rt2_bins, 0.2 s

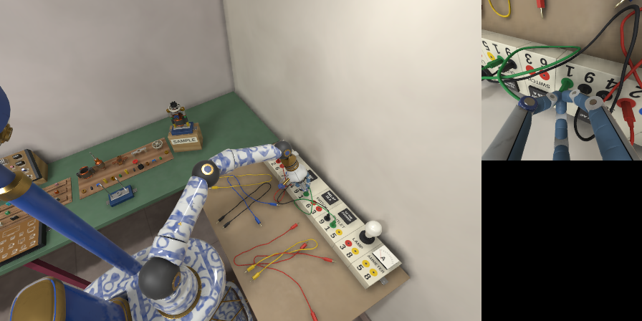R 698 139 102, 30 -34 -89, 40 89 -21, 0, tips 0 -7 146, 7 4 146, -7 3 146. Base. Camera 233 -305 1052, 24 60 -76, 88 -47 -10

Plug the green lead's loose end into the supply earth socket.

0 128 128 127 128 128 128 255 128 128 128 128 128 128 128 128 128 128 128 128
